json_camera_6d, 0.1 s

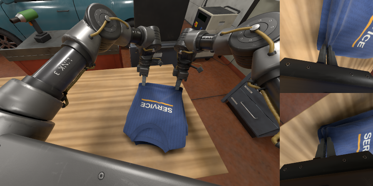R 227 -35 643, -5 81 59, -16 57 -80, 6. L 25 -62 665, -5 81 58, -16 57 -81, 5. Base. Head 12 52. Camera 560, 0 -62 -78
{"right": {"position": [0.227, -0.035, 0.643], "rotation": [0.985, 0.133, -0.107, -0.165, 0.572, -0.804], "gripper": 0.006}, "left": {"position": [0.025, -0.062, 0.665], "rotation": [0.985, 0.134, -0.105, -0.163, 0.570, -0.806], "gripper": 0.005}, "base": [0.000, 0.000, 0.000], "head": [0.202, 0.899]}

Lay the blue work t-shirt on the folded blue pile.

{"right": {"position": [0.229, -0.040, 0.645], "rotation": [0.989, 0.115, -0.094, -0.143, 0.574, -0.806], "gripper": 0.004}, "left": {"position": [0.027, -0.064, 0.664], "rotation": [0.989, 0.118, -0.093, -0.144, 0.572, -0.807], "gripper": 0.000}, "base": [0.000, 0.000, 0.000], "head": [0.201, 0.899]}
